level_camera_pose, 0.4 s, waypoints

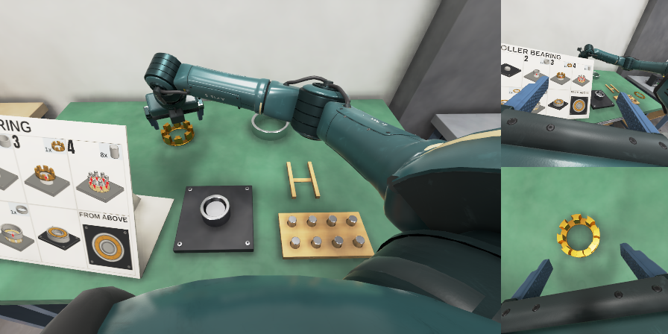R -201 397 539, -17 86 47, 94 -1 35, 110. L -405 188 -24, 41 7 91, 91 -3 -41, 110. Base. Head -31 48. Camera 497, 0 74 67, 100 0 0
R450599385483586547594499535110 L399547244541507591591497459110 B500500500 E500500

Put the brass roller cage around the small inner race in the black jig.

R443611395485585550596500529110 E501499
